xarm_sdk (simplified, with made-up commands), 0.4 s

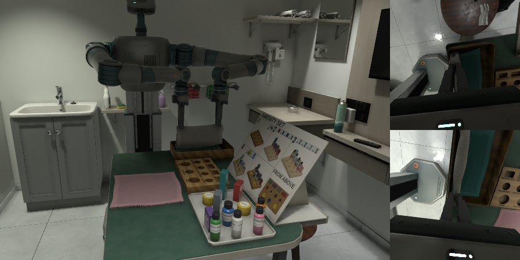R 372 181 139, -1 0 -100, 100 4 -1, 9. L 364 379 141, -2 0 -100, 100 3 -2, 9. Base. Camera 1737 -34 525, -94 20 -28, 20 98 2
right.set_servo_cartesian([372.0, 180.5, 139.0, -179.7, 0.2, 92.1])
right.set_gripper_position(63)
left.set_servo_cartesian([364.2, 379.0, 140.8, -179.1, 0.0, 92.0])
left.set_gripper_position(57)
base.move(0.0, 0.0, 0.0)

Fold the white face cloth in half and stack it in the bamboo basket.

right.set_servo_cartesian([396.1, 181.7, 114.6, -177.2, -0.1, 92.1])
right.set_gripper_position(43)
left.set_servo_cartesian([388.6, 380.0, 116.2, -176.7, -0.1, 92.0])
left.set_gripper_position(40)
base.move(0.0, 0.1, 0.0)
